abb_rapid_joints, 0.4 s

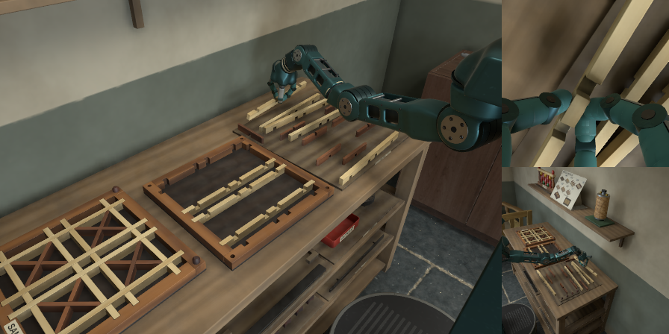R joints 16 67 43 11 -58 155, 761 -197 71, 22 -16 -96, -98 -8 -21, 7, tips 0 -22 151, 6 3 149, -6 3 149. Torso joints 491. Base. Camera -88 831 745, 56 -57 -60, -72 -70 0
MoveAbsJ [16.4,66.7,43.1,10.5,-58.0,154.9], vmax, fine, tool0;
g_MoveTo 6.8;
Set_thumb [0.0,-21.6,151.5];
Set_index [5.9,3.4,148.6];
Set_middle [-5.8,3.4,148.7];
Set_torso [491.1];
Set_base [0.0,0.0,0.0];

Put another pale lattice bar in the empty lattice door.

MoveAbsJ [17.8,67.6,43.5,10.4,-59.3,155.2], vmax, fine, tool0;
g_MoveTo 5.1;
Set_thumb [0.0,-0.4,140.4];
Set_index [-13.9,-8.4,132.6];
Set_middle [13.9,-8.5,132.8];
Set_base [0.1,0.0,0.0];
